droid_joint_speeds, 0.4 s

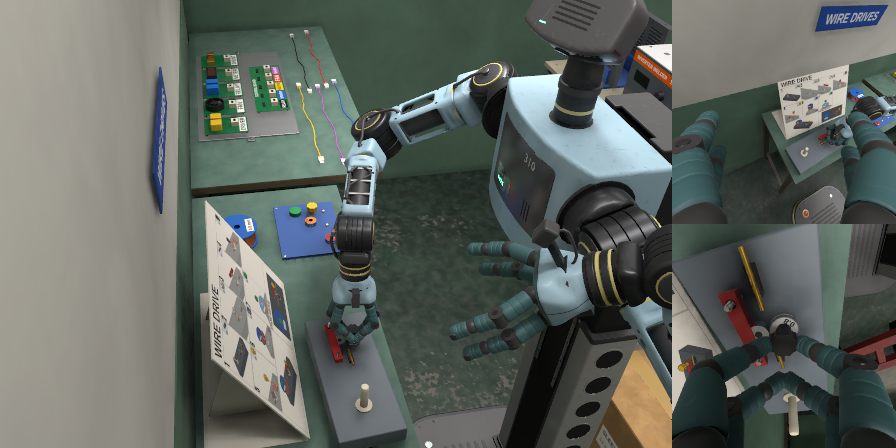R joints 55 29 -83 104 60 -73 -98, 396 -5 87, 3 24 -97, -99 15 0, 17, tips 19 -17 129, 19 17 130, -19 5 126, -19 -4 126. L joints -23 57 84 138 -67 90 -83, 328 332 510, 74 -44 -51, -45 -89 10, 112, tips 19 66 131, 19 -66 131, -19 -66 131, -19 66 131. Torso joints 785. Base. Camera 596 837 1056, -15 -77 -62, -98 18 1

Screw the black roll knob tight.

[-0.28, -0.15, 0.18, 0.08, -0.69, -0.46, 2.08, 0.98, 0.000, 0.000, 0.000, 0.000, 0.000, 0.000, 0.000, 0.000, 0.000, 0.000, 0.000, 0.000, 0.00, 0.00, 0.00, 0.00, 0.00, 0.00, 0.00, 0.00, 0.000, 0.000, 0.000, 0.000, 0.000, 0.000, 0.000, 0.000, 0.000, 0.000, 0.000, 0.000, 0.000, 0.000, 0.000, 0.000]
